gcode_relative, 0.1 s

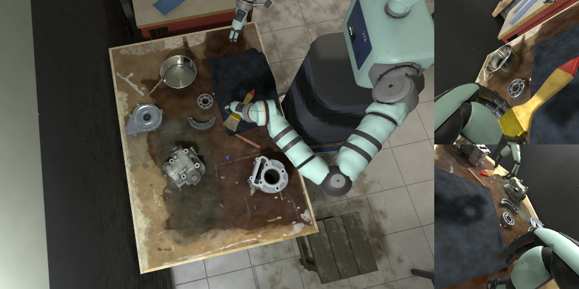R 472 -182 122, 0 0 -100, 61 79 0, 32, tips 13 17 104, 17 62 106, 4 62 105. L 514 157 120, 0 1 -100, -79 62 0, 37, tips 12 -14 104, 17 -64 105, 3 -64 105. Base. Camera 633 538 1145, -3 -26 -97, -100 10 1

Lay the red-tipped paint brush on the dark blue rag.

T1 G91 G1 X0.0 Y0.0 Z0.0 A0.0 B0.0 C0.0 S31.9
T2 G91 G1 X-2.3 Y-13.6 Z-5.9 A0.0 B-0.1 C-4.0 S22.3
